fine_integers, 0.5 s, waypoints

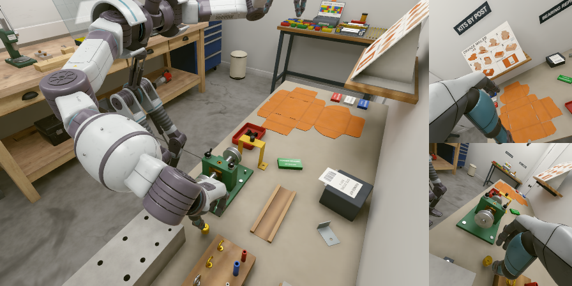R 701 -665 91, 2 1 -100, 24 97 2, 38, tips 21 29 153, 34 87 154, 9 87 154. L 660 164 462, 0 0 -100, -100 0 0, 119, tips 22 14 152, 30 -130 154, 6 -130 154. Base. Camera 876 -1007 656, -32 71 -63, 91 42 0
70097,-66468,9097,3776,31050,259,3824,2123,2850,15313,3366,8693,15438,910,8735,15424,65972,16368,46166,22198,-22205,48,11900,2151,1364,15191,2991,-12961,15359,582,-13013,15448,0,0,0

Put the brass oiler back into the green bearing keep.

70321,-67283,8312,2524,31249,29,3830,2135,2848,15310,3365,8723,15503,908,8736,15464,65920,16384,46185,22189,-22198,57,11900,2151,1364,15191,2991,-12961,15359,582,-13013,15448,-2,-2,-2
